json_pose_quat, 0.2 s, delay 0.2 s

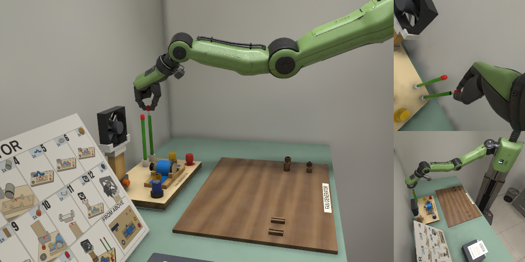R 626 -622 204, -15 -39 -91, 90 -43 4, 0, tips 16 37 124, 16 59 125, 7 45 63, -10 43 56. Base. Camera 963 453 428, -41 -87 -27, -90 43 -3
{"arm": {"position": [0.626, -0.622, 0.204], "rotation": [0.130, 0.829, 0.516, -0.170], "gripper": 0.000, "thumb": [0.016, 0.037, 0.124], "index": [0.016, 0.059, 0.125], "middle": [0.007, 0.045, 0.063], "ring": [-0.010, 0.043, 0.056]}, "base": [0.000, 0.000, 0.000]}

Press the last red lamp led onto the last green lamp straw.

{"arm": {"position": [0.626, -0.622, 0.195], "rotation": [0.124, 0.829, 0.518, -0.169], "thumb": [0.016, 0.052, 0.118], "index": [0.019, 0.044, 0.120], "ring": [-0.010, 0.042, 0.056]}}
